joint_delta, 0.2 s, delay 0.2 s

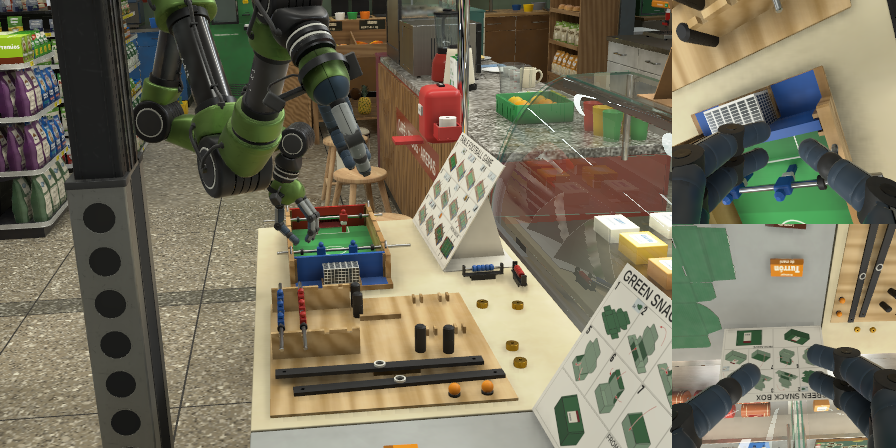R joints 64 27 121 0 -103 -150, 345 -665 1306, 35 2 -94, -6 100 0, 36, tips 0 -27 145, 12 26 147, -12 26 147. L joints -18 -25 114 -2 -110 -9, 288 146 929, 27 -16 -95, -85 42 -32, 22, tips 0 20 145, 12 -19 146, -12 -19 147. Torso joints 823. Base. Camera 234 -1723 1559, 7 95 -31, 100 -8 -4

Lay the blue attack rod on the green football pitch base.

R500500500500500500499t500500500i500500501m500500500 L261562443645507874501t500500500i500500500m500500499 B500500500
